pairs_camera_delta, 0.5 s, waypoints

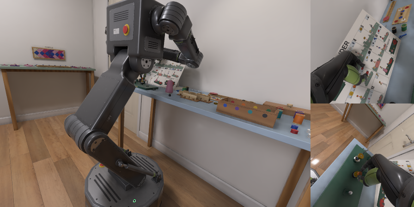R -98 -206 1119, -6 95 31, -72 -26 65, 3, tips 15 34 125, 16 59 125, 7 45 63, -10 43 56, -22 42 51. L 14 -364 1268, -9 95 29, -99 -5 -13, 13, tips 15 -27 124, 15 -67 125, 6 -44 74, -10 -41 66, -21 -40 60. Base. Camera 1005, 9 -95 -28

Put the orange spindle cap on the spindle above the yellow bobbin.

R: position x=-1 y=-2 z=-1 grip=-3 thumb thumb_x=+1 thumb_y=+12 thumb_z=-4 index index_x=+1 index_y=-12 index_z=-4 middle middle_x=+0 middle_y=+0 middle_z=+0 ring ring_x=+0 ring_y=-1 ring_z=+0 little little_x=+0 little_y=+0 little_z=+0 | L: position x=+0 y=+0 z=+0 grip=-1 index index_x=+0 index_y=+0 index_z=+0 middle middle_x=+0 middle_y=+0 middle_z=+0 ring ring_x=+0 ring_y=+0 ring_z=+0 little little_x=+0 little_y=+0 little_z=-1 | base forward=+0 left=+0 turn_left=+0.0
